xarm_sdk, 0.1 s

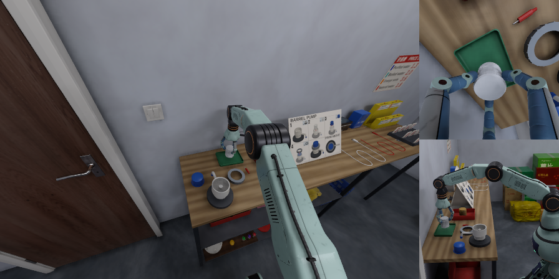R 632 -144 90, -1 1 -100, -47 88 1, 49, tips 0 -31 146, 29 17 146, -29 17 146. Base. Camera 55 183 677, 75 -25 -62, -31 -95 0
arm.set_servo_cartesian([632.4, -143.8, 89.7, 179.6, -0.1, -151.7])
arm.set_gripper_position(295)
arm.move_thumb(0.0, -31.0, 146.3)
arm.move_index(28.7, 16.7, 145.9)
arm.move_middle(-29.2, 16.7, 146.0)
base.move(0.0, 0.0, 0.0)

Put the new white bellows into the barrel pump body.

arm.set_servo_cartesian([622.8, -137.3, 135.7, 179.5, -0.2, -151.6])
arm.set_gripper_position(205)
arm.move_thumb(0.0, -15.4, 140.8)
arm.move_index(9.0, 5.5, 137.7)
arm.move_middle(-9.2, 5.6, 138.0)
base.move(-0.1, 0.2, 0.0)
